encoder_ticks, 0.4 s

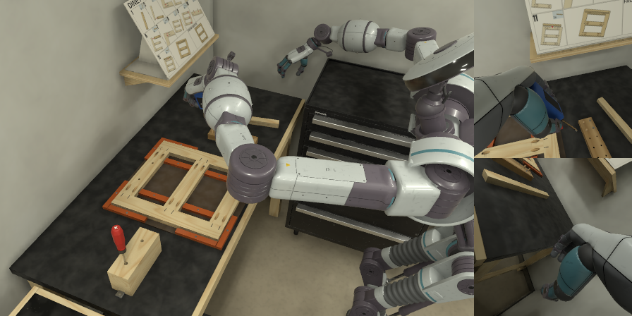R joints 103 82 -88 72 126 -45 -72, 710 -736 81, 22 -13 -97, 76 64 9, 65, tips 21 15 153, 30 100 155, 6 100 155. L joints 122 26 -88 88 68 -64 82, 869 -75 270, -2 -40 -92, -99 -11 7, 35, tips 20 -30 153, 29 -86 155, 7 -85 153. Torso joints 442. Base. Camera 283 1099 1154, 27 -70 -66, -92 -38 3
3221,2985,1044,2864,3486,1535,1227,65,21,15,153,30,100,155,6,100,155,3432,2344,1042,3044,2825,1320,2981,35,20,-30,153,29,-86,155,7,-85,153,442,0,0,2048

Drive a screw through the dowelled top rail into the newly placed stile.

3221,2986,1043,2865,3485,1536,1227,65,21,15,153,30,100,155,6,101,155,3502,2140,990,2918,2797,1204,2921,20,23,-68,140,29,-63,148,7,-69,147,442,0,0,2048
